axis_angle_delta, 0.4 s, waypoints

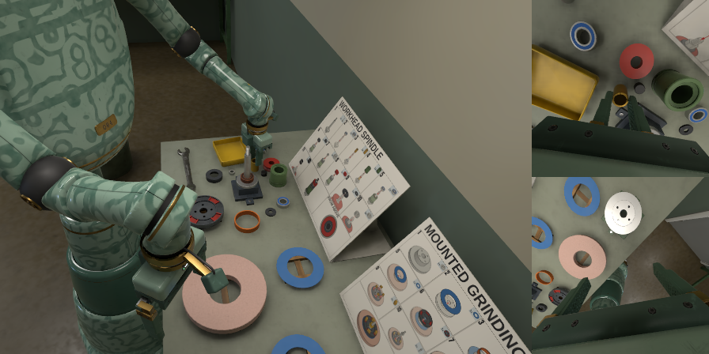R 469 -239 278, 0 0 -100, 0 -100 0, 110. L 326 399 52, -1 1 -100, 86 -52 -1, 27. Base. Camera 684 -469 811, -25 70 -67, 92 39 6

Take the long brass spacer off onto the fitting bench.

right position: 0.0 0.0 0.0
left position: 0.0 -0.1 -0.6; rotation: 0.46 -0.89 -0.03 0.3; gripper: 1.7
